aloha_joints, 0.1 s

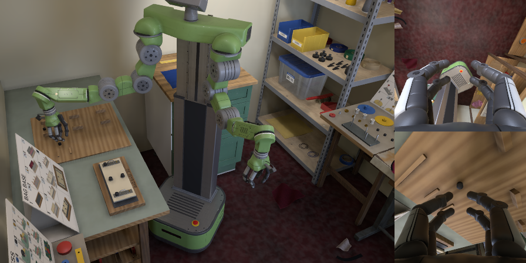R joints 49 15 54 29 133 137 -117, 414 -547 884, -5 17 -98, -95 -30 0, 25, tips 18 -21 146, 18 21 147, -18 20 146, -18 -20 146. L joints 48 -27 80 64 111 159 -150, 326 471 945, 0 0 -100, 85 -52 0, 40, tips 18 28 147, 18 -28 146, -18 -28 146, -18 28 146. Torso joints 727. Base. Camera 1453 651 2031, -74 -31 -60, -41 91 4
[0.846, -0.479, 1.395, 1.126, 1.929, 2.776, -2.612, 0.31, 0.018, 0.028, 0.147, 0.018, -0.028, 0.146, -0.018, -0.028, 0.146, -0.018, 0.028, 0.146, 0.848, 0.270, 0.936, 0.506, 2.317, 2.385, -2.038, 0.20, 0.018, -0.021, 0.146, 0.018, 0.021, 0.147, -0.018, 0.020, 0.146, -0.018, -0.020, 0.146, 0.727, 0.000, 0.000, 0.000]

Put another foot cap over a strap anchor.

[0.845, -0.479, 1.395, 1.125, 1.929, 2.776, -2.612, 0.32, 0.018, 0.028, 0.147, 0.018, -0.028, 0.146, -0.018, -0.028, 0.146, -0.018, 0.028, 0.146, 0.848, 0.274, 0.926, 0.506, 2.322, 2.377, -2.037, 0.20, 0.018, -0.020, 0.146, 0.018, 0.020, 0.146, -0.018, 0.020, 0.146, -0.018, -0.020, 0.146, 0.727, 0.000, 0.000, 0.000]
